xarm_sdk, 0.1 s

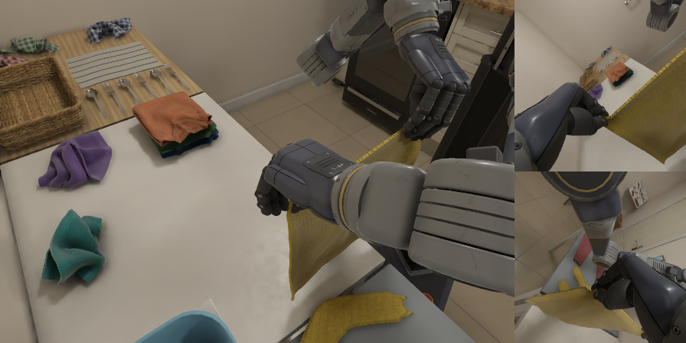R 277 224 1087, 22 25 -94, -42 90 14, 0, tips 13 41 124, 22 50 126, 4 49 126, -13 48 122, -28 49 109. L 504 332 1088, 17 -27 -95, -37 87 -32, 0, tips 15 -42 125, 22 -54 127, 3 -49 125, -12 -47 121, -28 -49 109. Base. Camera 590 592 1415, -10 -69 -71, -99 15 0
right.set_servo_cartesian([277.2, 223.6, 1087.5, 171.6, 17.8, -157.4])
right.set_gripper_position(0)
right.move_thumb(12.9, 40.9, 124.2)
right.move_index(21.8, 50.1, 125.6)
right.move_middle(4.0, 49.0, 126.4)
right.move_ring(-13.0, 47.6, 121.7)
right.move_little(-27.9, 49.0, 108.8)
left.set_servo_cartesian([504.2, 332.3, 1088.0, -161.5, 2.6, -156.0])
left.set_gripper_position(0)
left.move_thumb(15.2, -42.4, 124.9)
left.move_index(21.7, -53.7, 126.6)
left.move_middle(3.4, -48.9, 124.6)
left.move_ring(-12.1, -47.2, 121.4)
left.move_little(-27.6, -49.1, 109.2)
base.move(0.0, 0.0, 0.0)

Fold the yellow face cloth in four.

right.set_servo_cartesian([277.0, 223.3, 1087.6, 171.6, 17.9, -157.5])
right.move_thumb(21.4, 84.6, 96.7)
right.move_index(17.9, 24.5, 112.0)
right.move_middle(5.9, 33.5, 117.4)
right.move_ring(-12.8, 46.9, 121.3)
right.move_little(-27.8, 48.9, 108.7)
left.set_servo_cartesian([505.1, 332.4, 1088.1, -161.5, 2.7, -155.9])
left.move_thumb(22.2, -87.8, 95.5)
left.move_index(18.4, -24.2, 111.9)
left.move_middle(5.1, -37.9, 118.2)
left.move_little(-27.7, -49.0, 109.3)
base.move(0.1, -0.2, 0.0)
